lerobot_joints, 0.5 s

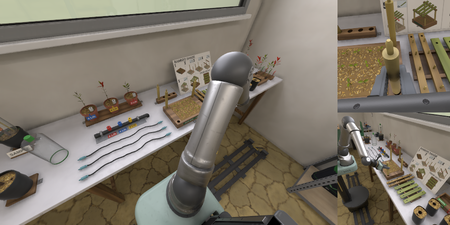R joints 54 31 -22 109 85 62 50, 381 -462 146, 83 -1 -55, -1 -100 -1, 18. Torso joints 469. Base. Camera 1 107 660, 58 -36 -73, -53 -85 0
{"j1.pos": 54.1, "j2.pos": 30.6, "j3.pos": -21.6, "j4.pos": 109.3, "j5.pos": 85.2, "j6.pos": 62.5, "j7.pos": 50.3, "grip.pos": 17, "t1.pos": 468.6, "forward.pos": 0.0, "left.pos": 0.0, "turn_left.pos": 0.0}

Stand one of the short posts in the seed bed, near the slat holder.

{"j1.pos": 54.1, "j2.pos": 31.1, "j3.pos": -21.5, "j4.pos": 109.4, "j5.pos": 85.6, "j6.pos": 61.9, "j7.pos": 49.3, "grip.pos": 10, "t1.pos": 468.7, "forward.pos": 0.0, "left.pos": 0.0, "turn_left.pos": 0.0}
